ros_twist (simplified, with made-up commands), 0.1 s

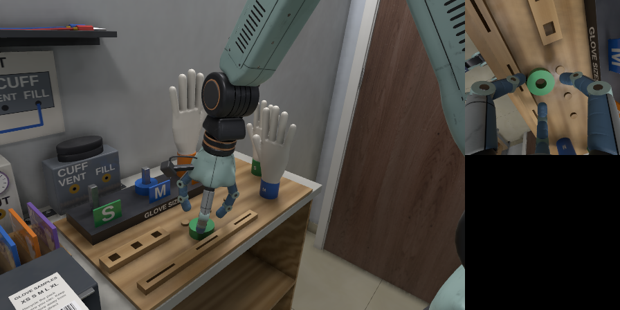R 417 -52 54, 15 4 -99, 56 -83 5, 62, tips 0 -38 146, 34 19 146, -34 19 146. Camera 83 372 424, 50 -77 -40, -82 -57 7

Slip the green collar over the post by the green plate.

twist: {linear: {x: -0.001, y: 0.006, z: -0.059}, angular: {x: 0.37, y: 0.34, z: 0.03}}
gripper: {position: 0.060}
thumb: {thumb_x: 0.000, thumb_y: 0.015, thumb_z: 0.000}
index: {index_x: -0.026, index_y: -0.011, index_z: -0.005}
middle: {middle_x: 0.026, middle_y: -0.016, middle_z: -0.005}
